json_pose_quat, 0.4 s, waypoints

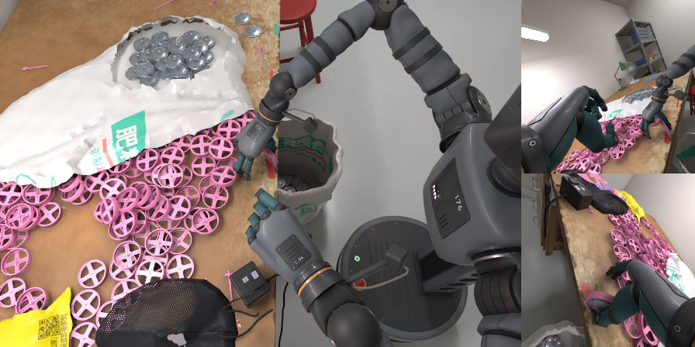R 499 -158 739, 0 -1 -100, 71 71 -1, 82, tips 15 -2 124, 23 95 126, 6 95 125, -10 40 66, -22 39 59. L 451 66 976, 28 -63 -73, -58 49 -65, 14, tips 17 -26 106, 17 -67 107, 6 -44 74, -10 -40 66, -22 -39 59. Camera 431 276 1511, 7 -46 -88, -100 -4 -6
{"right": {"position": [0.499, -0.158, 0.739], "rotation": [0.001, 0.383, 0.924, -0.003], "gripper": 0.082, "thumb": [0.015, -0.002, 0.124], "index": [0.023, 0.095, 0.126], "middle": [0.006, 0.095, 0.125], "ring": [-0.010, 0.040, 0.066], "little": [-0.022, 0.039, 0.059]}, "left": {"position": [0.451, 0.066, 0.976], "rotation": [0.015, -0.344, 0.864, -0.368], "gripper": 0.014, "thumb": [0.017, -0.026, 0.106], "index": [0.017, -0.067, 0.107], "middle": [0.006, -0.044, 0.074], "ring": [-0.010, -0.040, 0.066], "little": [-0.022, -0.039, 0.059]}}

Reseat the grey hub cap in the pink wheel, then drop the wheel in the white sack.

{"right": {"position": [0.498, -0.158, 0.735], "gripper": 0.081, "thumb": [0.015, -0.001, 0.124], "index": [0.023, 0.095, 0.125]}, "left": {"index": [0.017, -0.068, 0.107], "ring": [-0.010, -0.040, 0.067], "little": [-0.021, -0.039, 0.060]}}
